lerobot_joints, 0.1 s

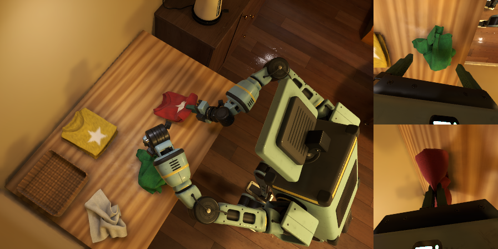R joints 140 12 -111 97 -135 71 10, 661 -12 97, 82 0 -57, -57 0 -82, 7. L joints 139 31 -86 58 94 -106 -70, 650 282 189, 0 1 -100, -99 15 0, 108. Torso joints 278. Base. Camera 457 583 1412, 12 -36 -92, -85 -53 10
{"right_j1.pos": 139.8, "right_j2.pos": 12.3, "right_j3.pos": -110.7, "right_j4.pos": 96.7, "right_j5.pos": -135.5, "right_j6.pos": 71.2, "right_j7.pos": 10.2, "right_grip.pos": 6, "left_j1.pos": 139.4, "left_j2.pos": 30.6, "left_j3.pos": -86.1, "left_j4.pos": 58.1, "left_j5.pos": 94.4, "left_j6.pos": -106.2, "left_j7.pos": -69.9, "left_grip.pos": 98, "t1.pos": 277.6, "forward.pos": 0.0, "left.pos": 0.0, "turn_left.pos": 0.0}

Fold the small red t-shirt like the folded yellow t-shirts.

{"right_j1.pos": 138.8, "right_j2.pos": 12.6, "right_j3.pos": -111.4, "right_j4.pos": 100.8, "right_j5.pos": -137.6, "right_j6.pos": 73.8, "right_j7.pos": 13.7, "right_grip.pos": 5, "left_j1.pos": 139.4, "left_j2.pos": 30.6, "left_j3.pos": -86.1, "left_j4.pos": 58.1, "left_j5.pos": 94.4, "left_j6.pos": -106.2, "left_j7.pos": -69.9, "left_grip.pos": 98, "t1.pos": 277.6, "forward.pos": 0.0, "left.pos": 0.0, "turn_left.pos": 0.0}
